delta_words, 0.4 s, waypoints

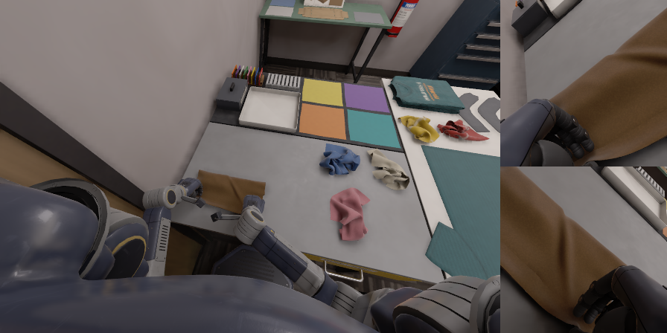R -5 681 207, -1 100 -6, 12 6 99, 12, tips 15 34 124, 21 61 125, 4 62 125, -13 63 122, -28 62 110. L -220 680 276, -1 100 -6, -20 -7 -98, 11, tips 15 -34 124, 21 -60 126, 4 -60 125, -13 -63 122, -28 -63 110. Base. Head 12 58. Camera 1462, 0 85 53, 100 0 0

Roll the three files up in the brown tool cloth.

R up 2 away 3 tipnear 2 open 9t500494500i500503500m500503501r500503500l501504499 L right 1 up 2 away 1 tipnear 2 open 11t500506501i500495499m499494500r500497500l501496500 B500500500 E500500
